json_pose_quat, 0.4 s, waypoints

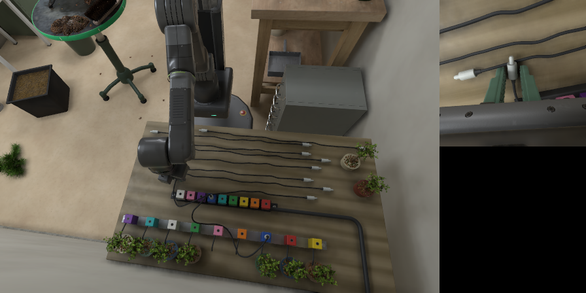R 592 2 13, 0 0 -100, 16 99 0, 20. Base. Camera 785 221 740, -40 -11 -91, -11 99 -7
{"arm": {"position": [0.592, 0.002, 0.013], "rotation": [0.000, 0.082, 0.997, 0.001], "gripper": 0.020}, "base": [0.000, 0.000, 0.000]}

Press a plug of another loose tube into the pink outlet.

{"arm": {"gripper": 0.000}}
